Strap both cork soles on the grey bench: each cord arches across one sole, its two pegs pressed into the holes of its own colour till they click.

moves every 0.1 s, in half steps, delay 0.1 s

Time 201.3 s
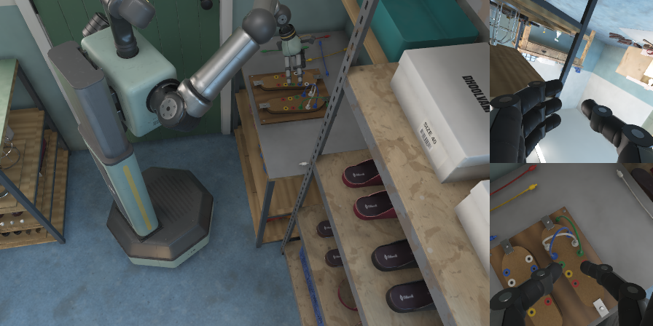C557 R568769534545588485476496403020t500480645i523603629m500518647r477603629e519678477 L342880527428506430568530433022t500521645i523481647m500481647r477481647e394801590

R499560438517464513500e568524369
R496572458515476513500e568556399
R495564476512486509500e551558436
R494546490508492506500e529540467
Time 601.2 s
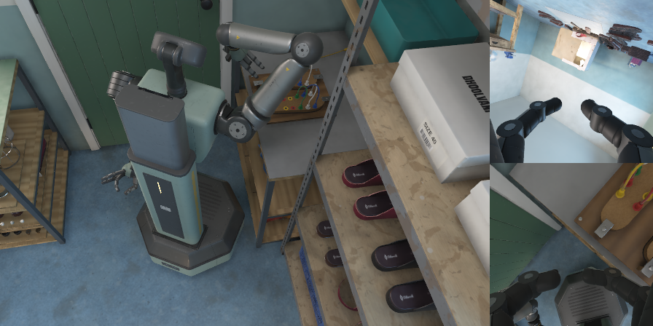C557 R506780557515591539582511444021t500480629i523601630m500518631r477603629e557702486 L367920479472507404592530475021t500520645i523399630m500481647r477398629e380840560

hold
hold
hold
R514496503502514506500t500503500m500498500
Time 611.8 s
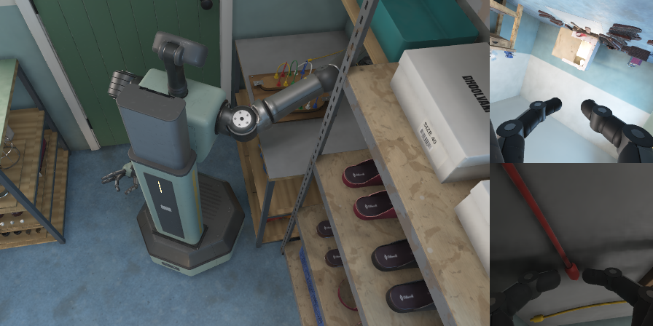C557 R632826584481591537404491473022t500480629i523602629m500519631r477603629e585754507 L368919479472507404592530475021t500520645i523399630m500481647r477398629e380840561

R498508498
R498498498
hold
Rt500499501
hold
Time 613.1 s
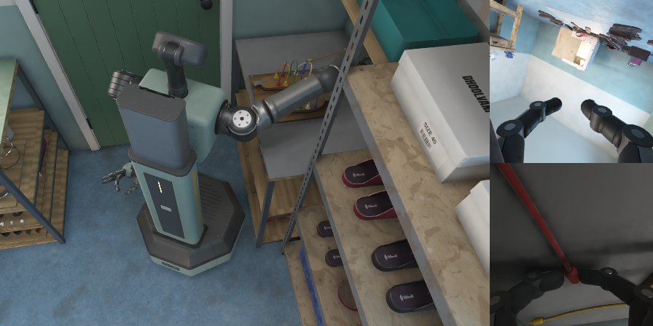C557 R633827584482591537404492473012t500484629i523602629m500514631r477603629e585754507 L368919479472507404592530475021t500520645i523399630m500481647r477398629e381840561

Rt500503500m500495500
Rt500499500m500499499
Rt500501498i500498502m500496497r500498502
Ri500494505m500495496r500494505
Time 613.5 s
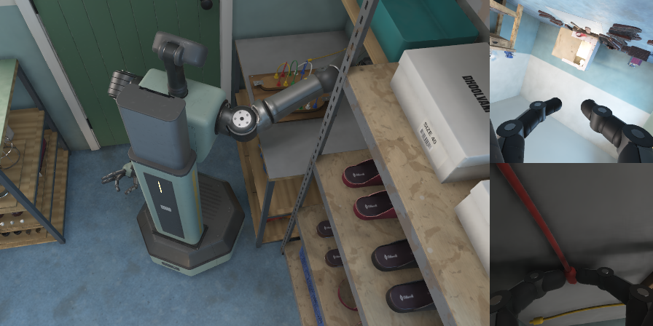C557 R633827584482591537404492473010t500484629i523602629m500512631r477603629e585754507 L368919479472507404592530475021t500520645i523399630m500481647r477398629e380840561

Rt500503498m500494497
Ri500494505m500495498r500494505
R496498498i500494505r500494505
R498500500i500494505r500494505
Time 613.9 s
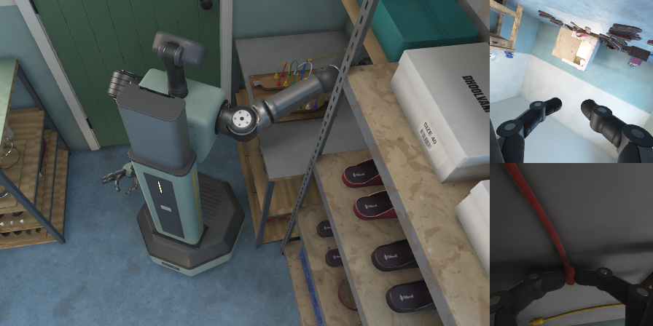C557 R632827584481591537404491473008t500485628i523597634m500510630r477596635e585754507 L368919479472507404592530475021t500520645i523399630m500481647r477398629e380840561

R498502500t500503499i500494505r500494504
Ri500494505r500497502
hold
Ri500495504r500497501
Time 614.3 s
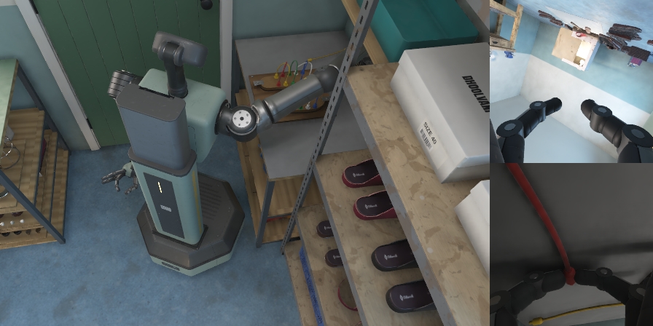C557 R632827584481591537404491473008t500485628i523596635m500510630r477591639e585755508 L368920479472507404592530475021t500520645i523399630m500481647r477398629e381840561

hold
Rr500496502
Rt500510495i500497502m500485491
Rt500518489m500474480
R498490500500498494500t500524482i500496503m500466468r500497502
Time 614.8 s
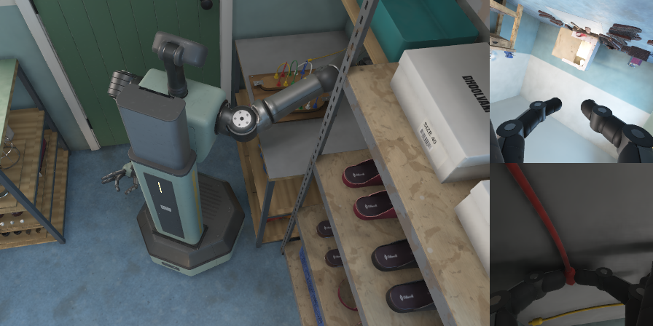C557 R632827584481591536404491473007t500486628i523596635m500510630r477587641e585755508 L368920479472507404592530475021t500520645i523399630m500481647r477398629e381840561

R494470498501496488500i500495503m500466467r500495503e505482482
R482446495499492476500t500524480i500496503m500464465r500494503e514464453
R468426493498488462500t500522483i500497502m500467470r500494503
R456418490494486452500t500519486i500497502m500470476r500493503
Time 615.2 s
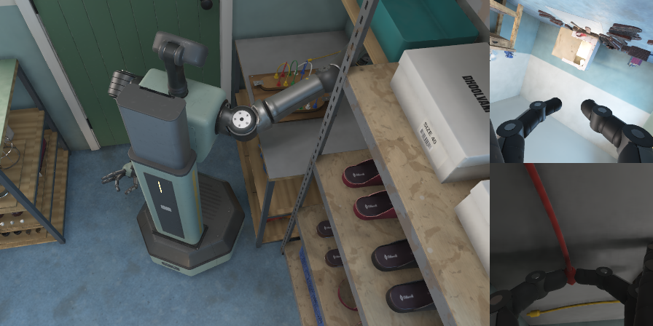C557 R630819583490593535405502468006t500486629i523588641m500510631r477582643e587747498 L368919480472507404592530475021t500520645i523399630m500481647r477398629e381840560

R448420488492484446500t500516489i500497502m500475481r500493503
R442428490488482443500t500512491i500499501m500479485
R440432489486482443500i500501499e479442481
R440434489484484443500t500514491m500478484r500501500e470438499
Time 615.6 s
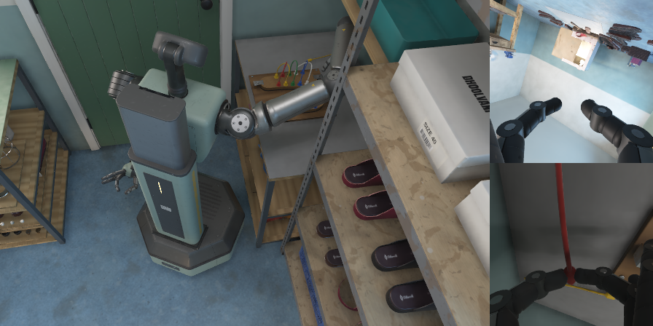C557 R620803581524592530418536456006t500486629i523585642m500510632r477575646e586736487 L368919479472507404592530475021t500520645i523399630m500481647r477398629e381840561

R443432486482486443500i500503498e463440514
R442432488480486445500t500515490m500476481r500502499e451432528
R444434492480488449500e434422539
R448438494478492455500e422420545
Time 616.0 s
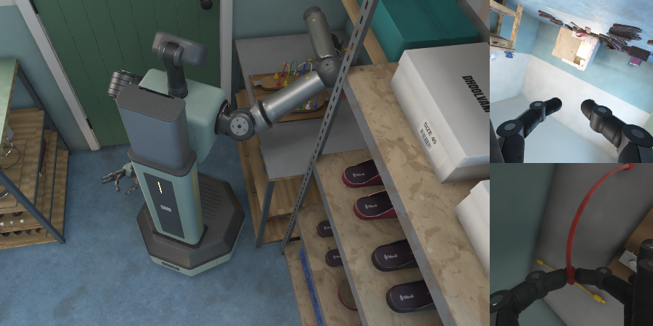C557 R609788579557578524444559441006t500486629i523584643m500510632r477576646e576721491 L368919479472507404592530475021t500520645i523399630m500481647r477398629e381840561

R456450496477494465500t500512492m500479485e416430548
R466464499481498475500e420446545
R478476501485500485500e436464537
R488486501488500491500r500501500e459482528
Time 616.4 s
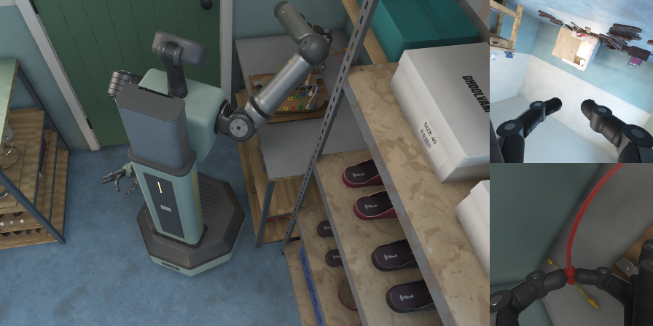C557 R600778578574565516461561431006t500486629i523585643m500510632r477576646e560709499 L368920479472507404592530475021t500520645i523399630m500481647r477398629e380840561

R494494502
hold
hold
hold
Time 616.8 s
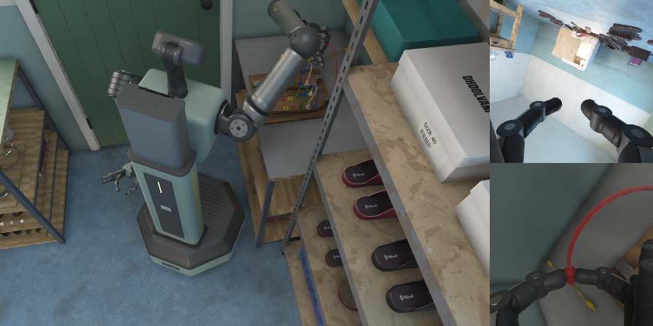C557 R600777579576564513463559428006t500486629i523585642m500510632r477578645e558708501 L368920480472507404592530475021t500520645i523399630m500481647r477398629e380840561

hold
hold
R500500496
hold
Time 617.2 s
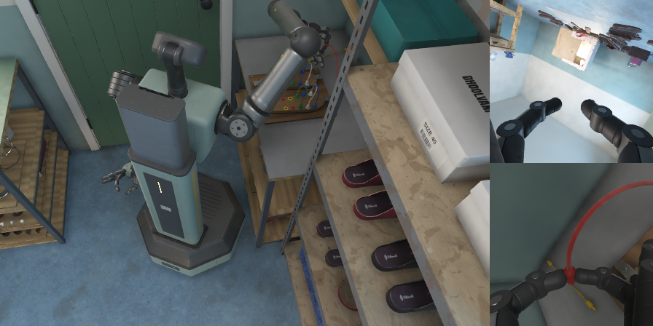C557 R600777579576564514463559428006t500486629i523585642m500510632r477578646e558708501 L368920480472507404592530475021t500520645i523399630m500481647r477398629e380840561

R500500498
hold
hold
hold
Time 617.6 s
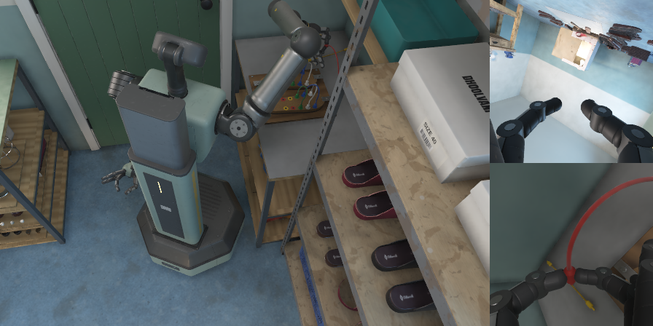C557 R600777579576564514463559428006t500486629i523585642m500510632r477578646e558708501 L368920480472507404592530475021t500520645i523399630m500481647r477398629e380840561

hold
B498502494
B493506482
B487512467
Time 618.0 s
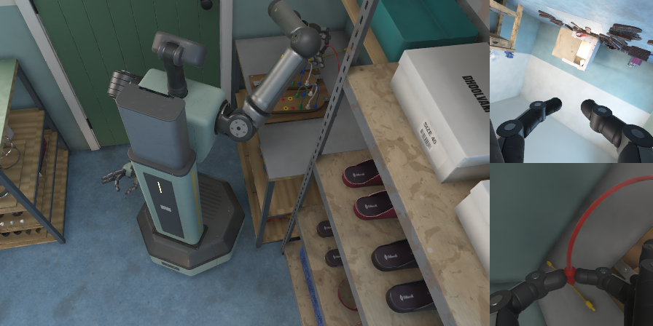C557 R600778578576564513463559428006t500486629i523585642m500510632r477578646e558708500 L368919480472507404592530475021t500520645i523399630m500481647r477398629e381840561

R496494494 B482518454
B479522443
B476525436
B474527429
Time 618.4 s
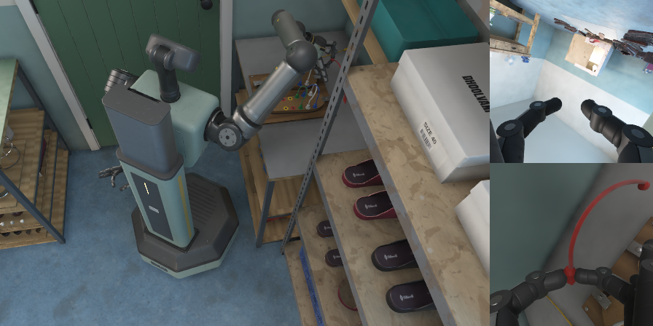C557 R603777548577564501452559435006t500486629i523586642m500510632r477578646e548708475 L359920488457507410587530461021t500520645i523399630m500481647r477398629e385840567

B474528427
B474527428
B476525433
B479522442
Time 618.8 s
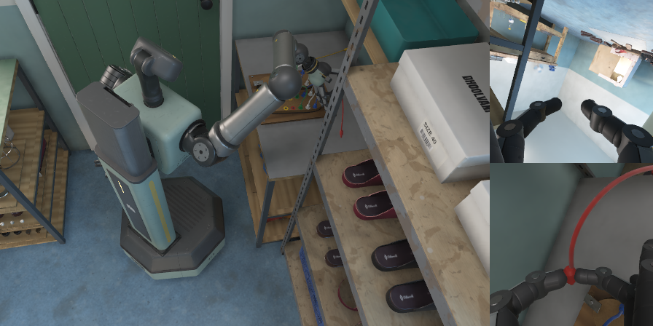C557 R601777507575564485439559447006t500486629i523586642m500510632r477578646e531708448 L349920501439507421577530443021t500520645i523399630m500481647r477398629e391840572

B482519450
B487513464
B492508478
hold
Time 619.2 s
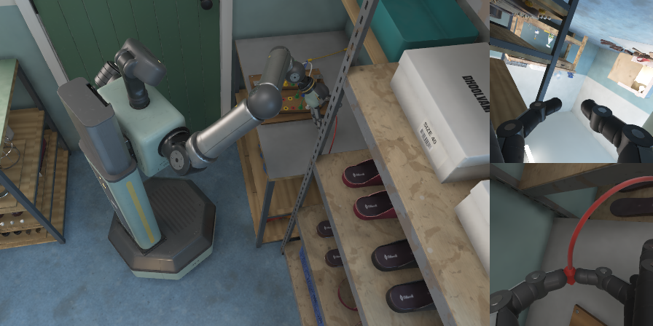C557 R595777482573564475433559456006t500486629i523586642m500510632r477578646e520708435 L344920510429507430568530433021t500520645i523399630m500481647r477398629e395840575

hold
hold
R498498496500502500500
hold
